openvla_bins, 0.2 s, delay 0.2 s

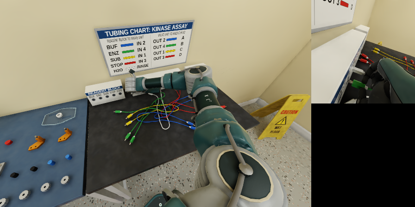R -3 -85 775, 13 30 94, 93 -36 -1, 2, tips 17 35 106, 20 58 108, 7 45 63, -10 43 56, -22 42 51. Base. Head -41 46. Camera 538, 0 -69 -72

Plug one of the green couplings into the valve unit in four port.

126 127 127 128 128 128 0 128 131 127 128 125 126 128 128 128 128 128 128 128 128 128 128 128 128 128 128
